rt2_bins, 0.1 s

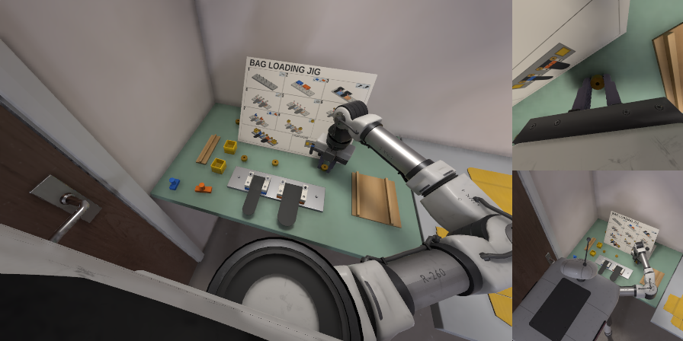R 703 -104 836, -1 1 -100, -34 -94 0, 23. Base. Camera 241 20 1373, 57 16 -81, 27 -96 0

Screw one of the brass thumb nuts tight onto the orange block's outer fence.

0 128 128 134 128 128 128 255 128 128 128
